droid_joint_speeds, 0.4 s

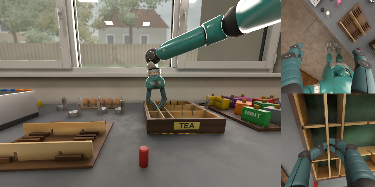R joints 93 97 -83 98 -83 78 -24, 450 -476 61, -7 -8 -99, -70 -71 11, 0, tips 0 -8 145, 12 8 146, -12 7 147. L joints 142 58 -76 75 -61 115 -34, 486 145 415, 0 0 -100, 0 -100 0, 126, tips 0 75 145, 12 -74 147, -12 -74 147. Torso joints 416. Base. Head -46 9. Camera 165 -67 205, 69 -71 -16, -72 -70 0

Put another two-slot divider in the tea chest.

[-0.02, -0.01, -0.01, -0.01, -0.01, -0.02, 0.00, 0.99, 0.000, -0.080, 0.046, 0.000, 0.070, 0.038, 0.000, 0.073, 0.038, 0.00, 0.00, 0.00, 0.00, 0.00, 0.00, 0.00, 0.00, 0.000, 0.000, 0.000, 0.000, 0.000, 0.000, 0.000, 0.000, 0.000, 0.000, 0.000, 0.000, 0.000, 0.00, 0.00]
